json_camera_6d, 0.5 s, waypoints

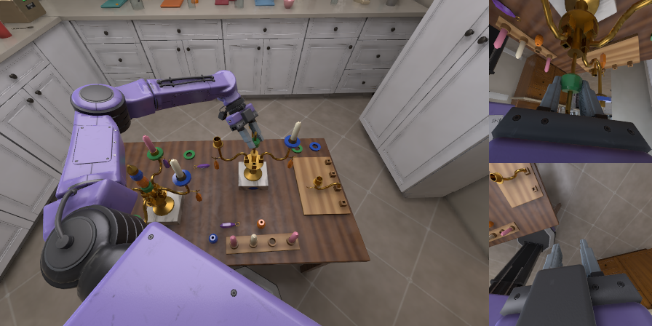R 541 60 375, 0 59 81, 100 8 -6, 35. L 39 -76 664, 49 81 31, 70 -58 42, 34. Base. Head 29 54. Camera 746, 0 -58 -81
{"right": {"position": [0.541, 0.060, 0.375], "rotation": [0.096, -0.806, 0.584, 0.995, 0.077, -0.056], "gripper": 0.035}, "left": {"position": [0.039, -0.076, 0.664], "rotation": [-0.521, -0.012, 0.853, 0.696, -0.584, 0.417], "gripper": 0.034}, "base": [0.000, 0.000, 0.000], "head": [0.498, 0.948]}

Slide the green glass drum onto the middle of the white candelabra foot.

{"right": {"position": [0.541, 0.060, 0.375], "rotation": [0.096, -0.806, 0.583, 0.995, 0.077, -0.056], "gripper": 0.035}, "left": {"position": [0.039, -0.072, 0.670], "rotation": [-0.522, -0.004, 0.853, 0.696, -0.580, 0.423], "gripper": 0.024}, "base": [0.000, 0.000, 0.000], "head": [0.497, 0.948]}
